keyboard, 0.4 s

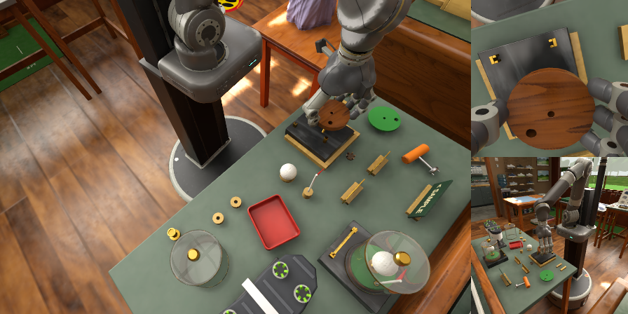R 200 539 412, 1 100 2, 91 -2 41, 84, tips 0 -53 176, 30 46 178, 0 54 178, -30 45 178. Base. Camera 1501, -7 88 48, 100 8 0

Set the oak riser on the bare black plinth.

> a9 f16 s13 q12 l1 x15
